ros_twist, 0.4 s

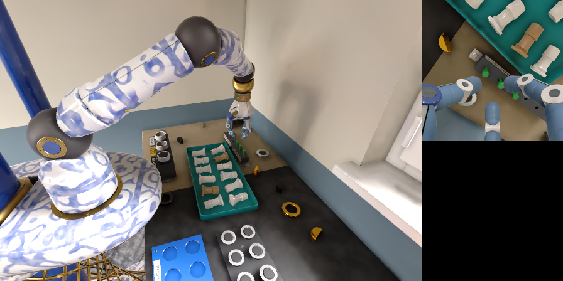R 528 305 921, 0 1 -100, -33 94 1, 30, tips 0 -23 146, 20 11 146, -20 11 147. Base. Camera 323 -417 1354, 10 84 -53, 99 -13 -3

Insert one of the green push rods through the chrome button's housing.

twist: {linear: {x: 0.030, y: 0.002, z: -0.064}, angular: {x: 0.00, y: 0.01, z: 0.01}}
gripper: {position: 0.030}
thumb: {thumb_x: 0.000, thumb_y: 0.000, thumb_z: 0.000}
index: {index_x: 0.000, index_y: 0.000, index_z: 0.000}
middle: {middle_x: 0.000, middle_y: 0.000, middle_z: 0.000}
cmd_vel: {linear: {x: 0.000, y: 0.000}, angular: {z: 0.000}}
